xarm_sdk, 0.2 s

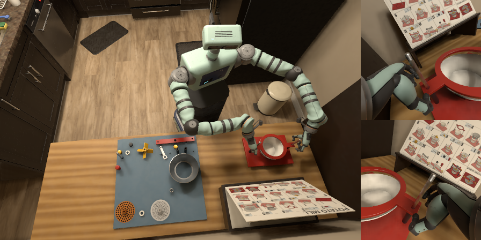R 591 22 118, 14 33 -94, 94 -35 2, 28, tips 13 11 90, 13 67 92, 5 37 62. L 675 247 115, -12 -34 -93, -94 35 -1, 27, tips 13 -12 91, 13 -66 92, 5 -36 61. Base. Camera 718 -497 1207, -39 17 -90, 42 91 -1
right.set_servo_cartesian([591.2, 21.6, 117.5, 179.0, -20.7, 69.9])
right.set_gripper_position(293)
right.move_thumb(12.8, 11.5, 90.3)
right.move_index(13.0, 67.1, 91.6)
right.move_middle(5.5, 36.5, 61.5)
left.set_servo_cartesian([675.0, 247.1, 115.2, -179.2, -21.3, -110.9])
left.set_gripper_position(285)
left.move_thumb(12.8, -11.8, 90.8)
left.move_index(13.1, -66.4, 91.7)
left.move_middle(5.2, -36.4, 61.5)
base.move(0.0, 0.0, 0.0)

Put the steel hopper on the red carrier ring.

right.set_servo_cartesian([584.1, -1.4, 143.8, 178.6, -19.1, 72.5])
right.set_gripper_position(294)
right.move_thumb(12.4, 11.1, 90.5)
right.move_index(12.7, 67.1, 91.6)
right.move_middle(5.5, 36.6, 61.8)
left.set_servo_cartesian([676.8, 253.7, 146.3, -179.2, -21.3, -111.0])
left.set_gripper_position(284)
left.move_thumb(13.0, -12.0, 90.9)
left.move_index(13.1, -66.6, 91.8)
left.move_middle(5.2, -36.5, 61.7)
